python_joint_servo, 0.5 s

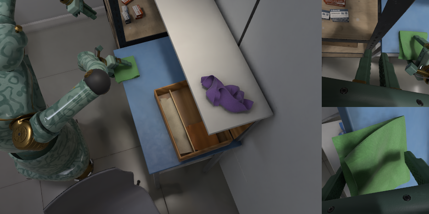R joints 133 -2 -125 109 -144 85 15, 575 4 0, 68 -9 -72, 72 -11 69, 95. L joints 139 62 -92 126 -115 87 23, 547 208 203, 54 -24 -80, -34 -94 5, 14. Torso joints 129. Base. Camera 437 -703 1144, 18 35 -92, 89 -45 0
right.servo_j([2.328, -0.041, -2.187, 1.897, -2.517, 1.477, 0.260])
right.gripper.move(0.095)
left.servo_j([2.422, 1.088, -1.604, 2.204, -2.014, 1.521, 0.402])
left.gripper.move(0.014)
torso.move(0.129)
base.move(0.000, 0.000, 0.000)

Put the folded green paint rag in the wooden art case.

right.servo_j([2.384, -0.014, -2.145, 1.910, -2.461, 1.482, 0.207])
